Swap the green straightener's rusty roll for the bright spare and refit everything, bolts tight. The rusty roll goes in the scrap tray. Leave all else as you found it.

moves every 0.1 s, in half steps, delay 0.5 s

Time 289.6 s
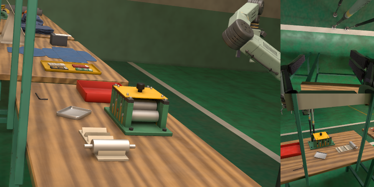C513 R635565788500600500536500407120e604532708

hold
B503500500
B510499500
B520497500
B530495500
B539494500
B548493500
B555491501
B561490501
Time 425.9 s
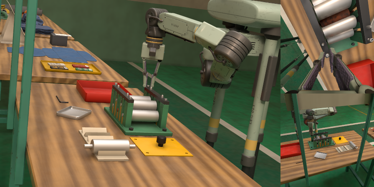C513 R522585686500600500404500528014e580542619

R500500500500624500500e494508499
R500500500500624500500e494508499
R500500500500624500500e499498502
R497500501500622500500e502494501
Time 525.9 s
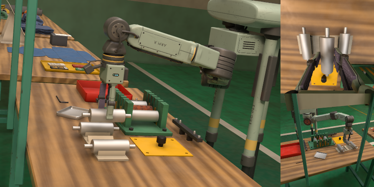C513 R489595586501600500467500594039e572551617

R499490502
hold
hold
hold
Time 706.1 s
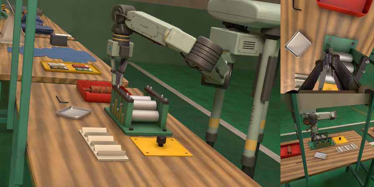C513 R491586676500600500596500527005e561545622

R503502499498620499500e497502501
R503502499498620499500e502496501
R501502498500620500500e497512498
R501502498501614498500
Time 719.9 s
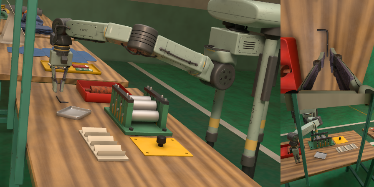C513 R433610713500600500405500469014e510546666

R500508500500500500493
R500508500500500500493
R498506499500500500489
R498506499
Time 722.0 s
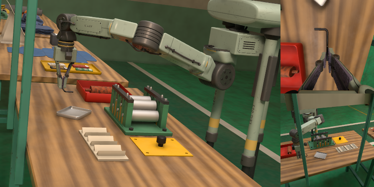C513 R439601707500600500405500469005e518539658

R572452422
R573458420
R575468417
R579480414
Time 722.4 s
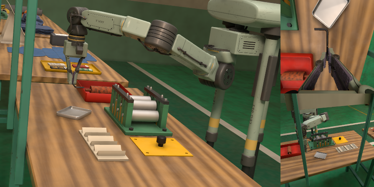C513 R452591692499600500405499469005e531537643

R578490416
R579494414e592512459
R577496413e591518464
R577498413e592516471
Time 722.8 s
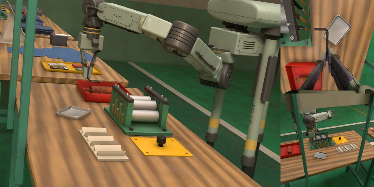C513 R467581676499600500405499469005e549535631

R580498413e597510478
R579496414e598502488
R576496415
R579496414
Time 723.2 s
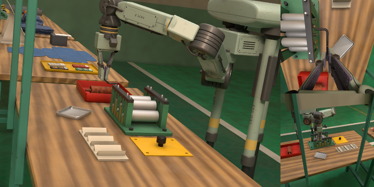C513 R484579658499600500405499469005e568537623

R579496414
R579498414
R575510417
R570528421e571516510
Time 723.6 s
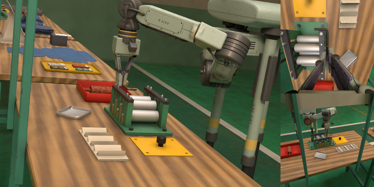C513 R501578640499600500405499469005e589538620

R559558435e565514513
R545582452e551526507
R527588470
R516580481
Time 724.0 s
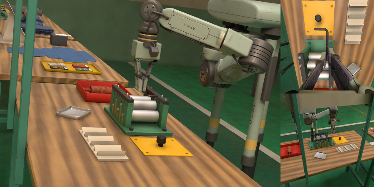C513 R517578622499600500405500469005e606543620

R507566492
R501548498
R500528500
R500508500
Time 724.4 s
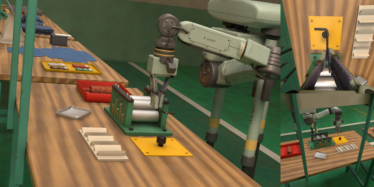C513 R529591609500600500405500469005e617548621

hold
hold
R500500500
hold
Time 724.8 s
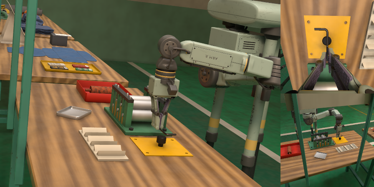C513 R530604608500600500405500469005e619553621

hold
R500506500
R500512500
R500510500
R500504500500500500511
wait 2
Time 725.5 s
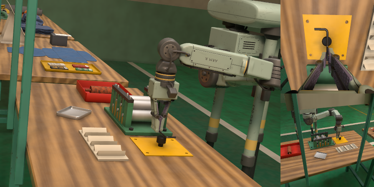C513 R530605608500600500405500469005e619553621

hold
R500500500502500501500
R502504501510500503500
R503508499518500506500
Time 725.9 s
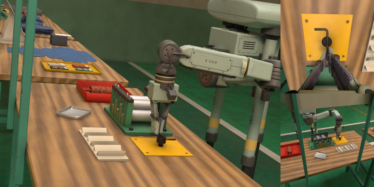C513 R530606608500600500405500469011e619554620

R503510499521500508500
R503510499521500508500
R503506499514500504500
R502502501506500501500
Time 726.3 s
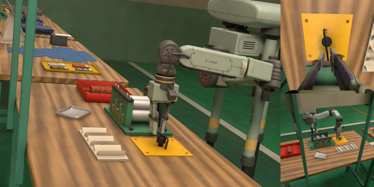C513 R530606608499600503405500469017e620555620

hold
R500500500
R499500497500500500491
hold
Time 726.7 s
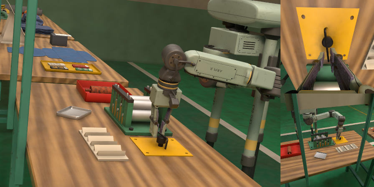C513 R531608607494598516405500469017e621561620

R500500500
hold
hold
hold
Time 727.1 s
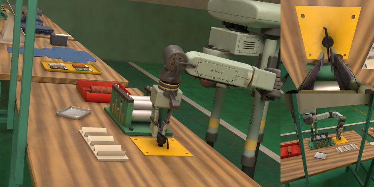C513 R531608608494598517405500469016e621561620

hold
hold
R500500500500500500494
hold
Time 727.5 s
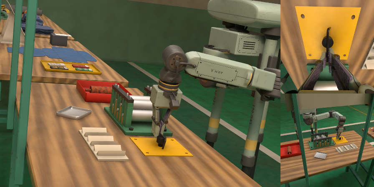C513 R531608608494598517405500469006e621561620

hold
hold
hold
hold
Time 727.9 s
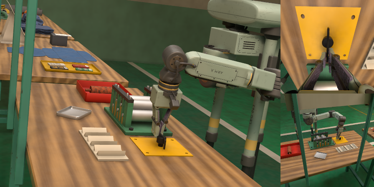C513 R531608608494598517405500469006e621561620

hold
hold
hold
hold
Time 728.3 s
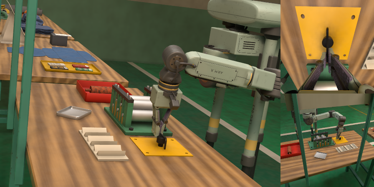C513 R531608608494598517405500469004e621561620

R500486500
R500470500
R500448500
R499434502
R499422502
R498418503e492434514
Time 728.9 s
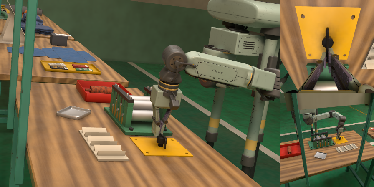C513 R531607608494598517405500469003e621560620

R497430510500502500500e491434515
R493444516500504500500e488456509
R486460524500506500500
R479470536501510498500
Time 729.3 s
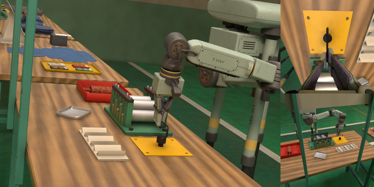C513 R531594608494598517405500469003e620553621

R466480561501516498500
R454488585501522498500
R446496598500526500500
R443498603500528500500e438498486
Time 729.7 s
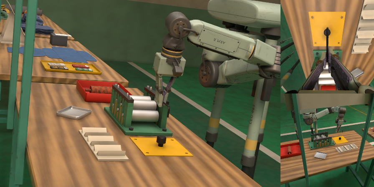C513 R529581611494598517404499471003e617543623

R444500602501526498500e429508483
R445502596503524499500
R457502577502520501500
R471500553502514501500
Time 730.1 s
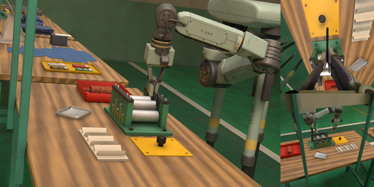C513 R520578627498598518401501486003e609539622

R486500527
R495500509500502500500
R500500500
hold
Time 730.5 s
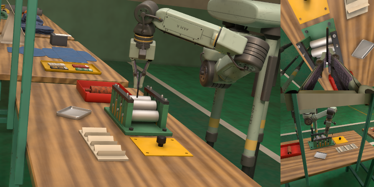C513 R509579647502598518400502504003e594539620

hold
hold
hold
R499502495500498500500
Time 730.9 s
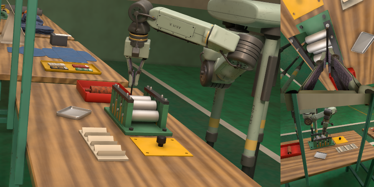C513 R507578650503598518400501507003e592538620

R499504490500496500500
R498506492
hold
R500504500
R500504500
R498504499500498500500
R497504501500496500500
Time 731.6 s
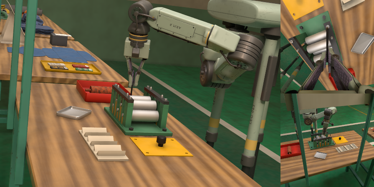C513 R507579649502598518400501505003e592539619

R502504501500502500500
R504504500500508500500
R503504499502504501500
R498504499503498499500
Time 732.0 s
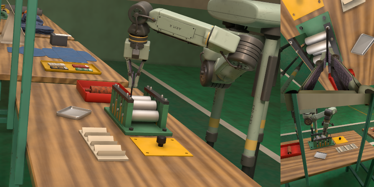C513 R507580649502598518400501505003e592539619

R498502499500496500500
R500500500
hold
hold
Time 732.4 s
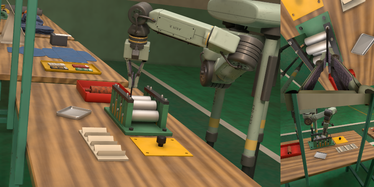C513 R507581649502598517400501507003e592540619

hold
R505500499501508498500
R510500499501516498500
R515500498500526500500
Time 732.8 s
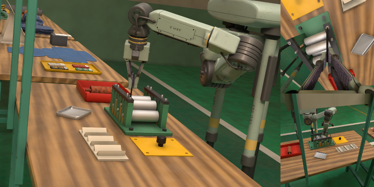C513 R507581649502598518400501505003e592540619

R521500496498534499500
R523500493500538500500
R524500491500538500500
R524500491498538499500
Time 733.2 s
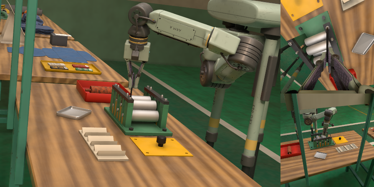C513 R508581649503598518401501511003e592540619

R522500490498538499500e509488505
R522500487498538499500e513486505
R523500486498540499500e510494503
R521500484498538499500e510486506
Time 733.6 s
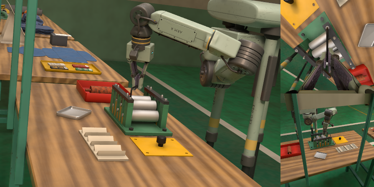C513 R512581648507598517407500536003e593544618

R519500483498538499500e512482507
R517500482498540499500e508494502
R517500480498540499500e509490505
R515500479498538499500e511482509
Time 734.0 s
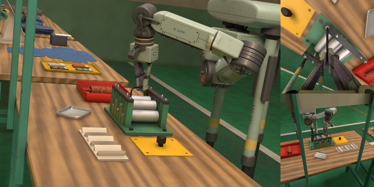C513 R517581646512598514420501561003e595543618

R515500479498538499500e510492503
R513500478498540499500e505504499
R512500477498540499500e508496502
R510500476498540499500e508486507
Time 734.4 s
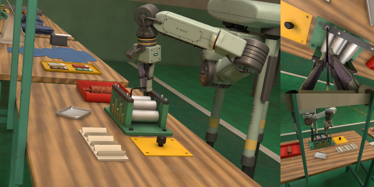C513 R520581642515598510440501580003e598541619

R509500477498538499500e507492504
R508500479497534501500
R506500482497526501500
hold
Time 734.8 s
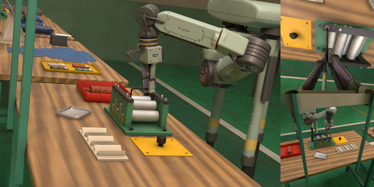C513 R523581638517598506464501593003e599540620

R503500495500506500500
hold
hold
R500500504497492501500
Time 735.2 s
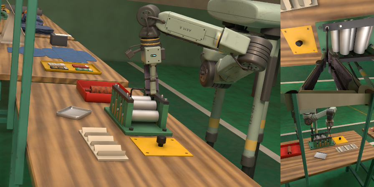C513 R524581634518598502485501599003e600540620

R501500510497482501500
R499500509500484500500
R501500505500490500500
R502498501500498500500
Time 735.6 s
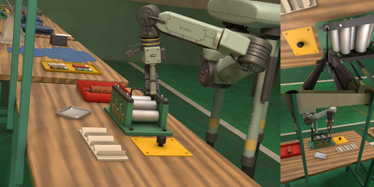C513 R524581634518598502487501599003e600540620

R501496498500502500500
R501494498
R502494501
R501492503498498499500
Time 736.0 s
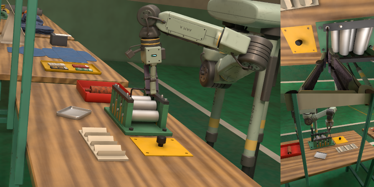C513 R523581635518598503478501597003e600539620

R499490502
R500488500
R500490500
hold
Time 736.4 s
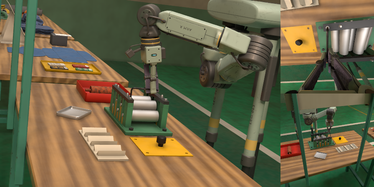C513 R524580635518598503479501598003e600538620

hold
hold
R523500509502498501500
R550500518502496501500
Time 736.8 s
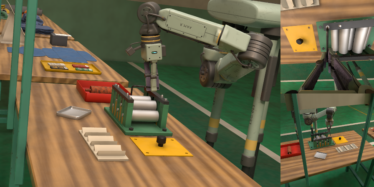C513 R524578635518598502478502598003e600537621

R577502527500494500500
R592502534500492500500
R599502538501490498500
R593502535501492498500e593496539
R573502525501494498500e579480547
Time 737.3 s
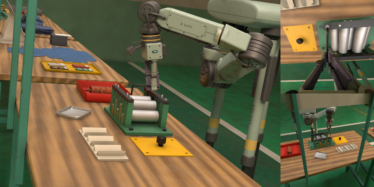C513 R527578637518598503477501597003e605537622

R552500519501496498500e556484538
R526500511e526494518
hold
hold
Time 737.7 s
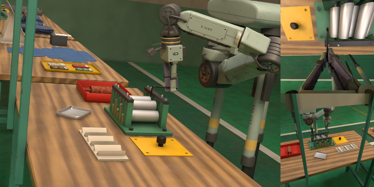C513 R546578644517598503472502596003e624538628

hold
hold
hold
hold
